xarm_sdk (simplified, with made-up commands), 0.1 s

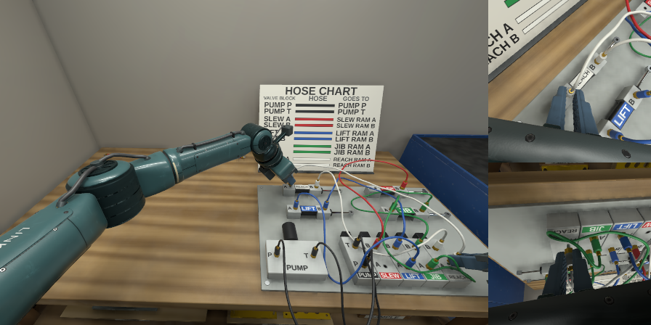R 352 -427 953, 58 11 -81, -19 98 -1, 10. L 610 -134 951, 29 -52 -80, -87 -49 0, 11. Base. Head 0 34. Camera 118 0 1346, 83 0 -56, 0 -100 0
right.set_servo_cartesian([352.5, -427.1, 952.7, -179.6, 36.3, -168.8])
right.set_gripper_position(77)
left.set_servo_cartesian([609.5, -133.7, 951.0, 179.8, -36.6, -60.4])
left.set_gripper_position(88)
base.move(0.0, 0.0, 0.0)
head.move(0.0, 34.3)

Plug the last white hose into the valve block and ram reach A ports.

right.set_servo_cartesian([350.4, -427.1, 947.7, -179.7, 36.4, -168.8])
right.set_gripper_position(0)
left.set_servo_cartesian([609.5, -133.7, 949.3, 179.7, -36.4, -60.4])
left.set_gripper_position(3)
base.move(0.1, 0.1, 0.0)
